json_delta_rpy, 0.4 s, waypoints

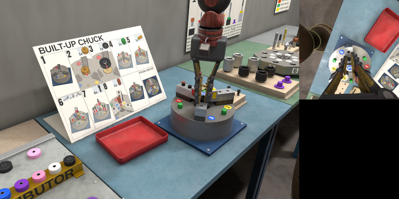R 410 276 152, 0 0 -100, 76 66 0, 12. Camera -93 780 507, 75 -47 -47, -53 -85 1

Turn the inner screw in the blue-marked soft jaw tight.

{"arm": {"position": {"x": 0.3, "y": 0.6, "z": 1.2}, "rotation": {"roll": 0.4, "pitch": 0.0, "yaw": -0.3}, "grip": 0.21}}
